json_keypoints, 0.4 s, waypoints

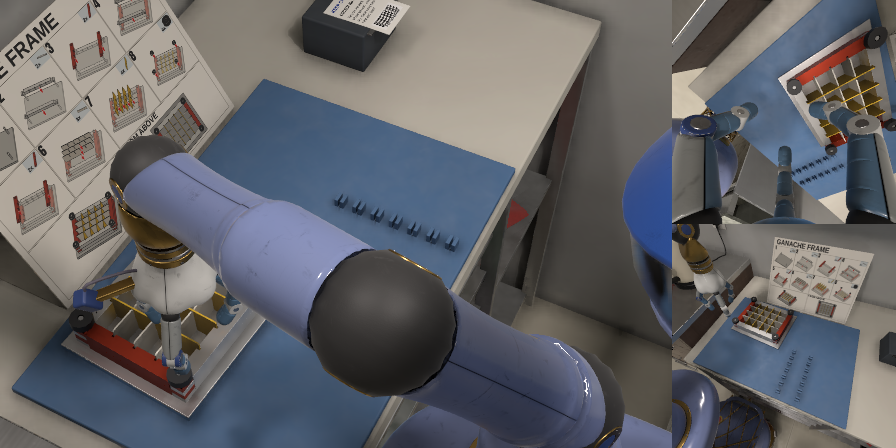R 454 51 977, 0 0 -100, 42 -91 1, 67, tips 0 -42 146, 36 19 147, -35 22 147. Base. Camera 6 505 1912, 31 -55 -78, -88 -48 -2
{"arm": {"points": [453.9, 51.1, 1097.3, 436.0, 90.1, 977.1, 472.9, 11.4, 977.5], "thumb": [0.0, -41.8, 146.5], "index": [36.2, 19.4, 146.9], "middle": [-35.4, 21.9, 146.8]}, "base": [0.0, 0.0, 0.000]}

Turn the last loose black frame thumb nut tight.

{"arm": {"points": [414.0, 45.6, 1103.5, 393.6, 84.9, 983.2, 431.8, 3.4, 983.8], "thumb": [0.0, -43.2, 146.4], "index": [37.2, 21.4, 146.9], "middle": [-36.4, 22.5, 146.9]}, "base": [0.2, 0.0, 0.000]}
